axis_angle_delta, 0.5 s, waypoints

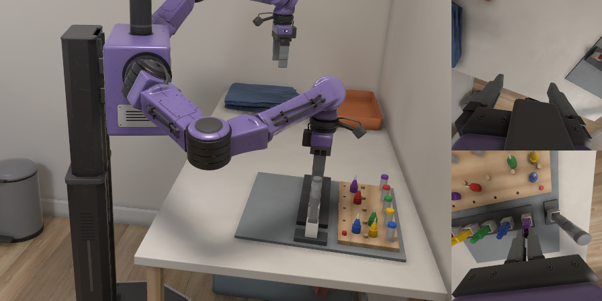R 494 -338 946, 0 0 -100, -31 -95 0, 10. L 501 241 1102, 0 0 -100, 0 -100 0, 94. Base. Camera 115 -1522 1506, 11 92 -38, 99 -11 4

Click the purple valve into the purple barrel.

right position: 0.0 -0.1 -0.8; rotation: 0.98 -0.15 -0.12 0.4; gripper: 0.0
base: 0.0 0.0 0.0
